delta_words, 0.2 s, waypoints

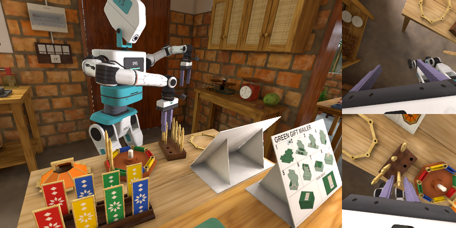R -3 402 851, -1 100 0, -61 0 -80, 34. L 124 238 1358, 0 100 0, -44 0 -90, 128. Base. Camera 538, 2 35 94, 100 -6 0

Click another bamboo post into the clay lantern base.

R right 0 tipaway 0 close 34 L right 0 B500500500
